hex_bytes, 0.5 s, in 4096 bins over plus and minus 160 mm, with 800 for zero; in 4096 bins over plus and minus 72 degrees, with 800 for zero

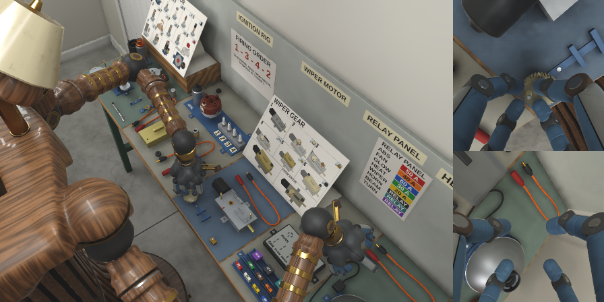R 377 1119 488, 57 82 6, 52 -31 -79, 70, tips 0 -44 178, 45 0 179, 0 45 179, -45 0 179. L -154 1286 837, 0 100 0, 65 0 -76, 23, tips 0 22 179, 21 0 179, 0 -21 178, -21 0 179. Base. Camera 1338, -1 78 62, 100 1 0

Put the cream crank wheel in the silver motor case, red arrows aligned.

800800800800800800A4A8008008008008008008008008008008008007FB80080C800800800FA480077080A77780080080087280988E8007FF800800800
